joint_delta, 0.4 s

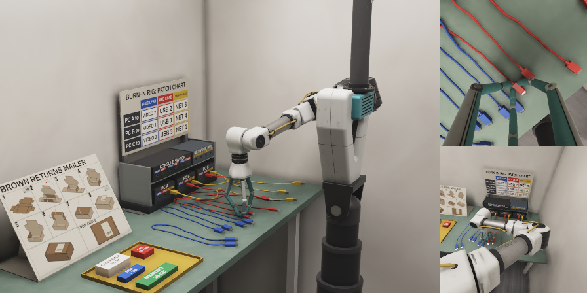R joints 70 50 -97 124 68 -80 -116, 440 -166 13, -4 0 -100, -98 -22 4, 11, tips 0 -9 200, 14 8 200, -10 4 200. Torso joints 417. Base. Camera -510 1583 781, 50 -83 -25, -86 -51 0

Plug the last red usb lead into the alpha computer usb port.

R527505521516541473517489t500503500i476492491m523499493
